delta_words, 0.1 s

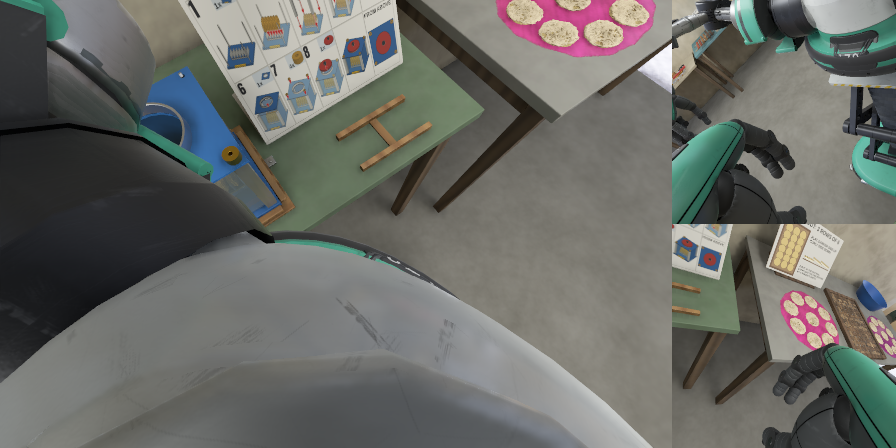R 414 149 72, -1 100 1, 3 -1 100, 31, tips 15 24 124, 23 70 125, 7 70 125, -10 40 66, -22 39 59. L 127 101 253, 0 100 -1, -38 0 92, 36, tips 15 -22 124, 24 -73 125, 7 -72 125, -10 -40 66, -22 -39 59. Base. Head 31 69. Camera 504, -5 96 28, 100 5 0

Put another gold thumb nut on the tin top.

R left 1 up 1 away 1 tipaway 0t500500500r500500500l500500499 L left 49 down 13 away 50 ccw 15 open 1t500500500r500500500l500500500 B500500500
